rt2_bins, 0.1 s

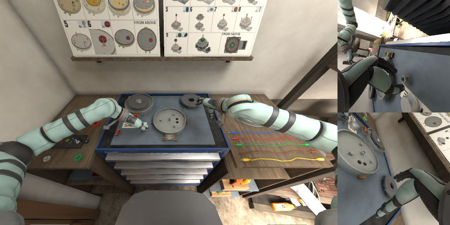R 499 -183 127, 35 -3 -94, 74 62 26, 81, tips 13 -10 103, 18 89 104, 3 90 105. L 439 146 55, 36 -13 -92, 34 94 0, 35, tips 13 -16 104, 18 -63 106, 4 -63 105. Base. Head 0 45. Camera 86 0 543, 69 0 -72, 0 -100 0

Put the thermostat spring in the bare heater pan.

0 128 128 128 128 128 128 0 128 128 128 128 128 128 128 128 128 128 128 123 128 128 128 173 128 128 128 128 131 128 128 130 128 128 128 128 128 128
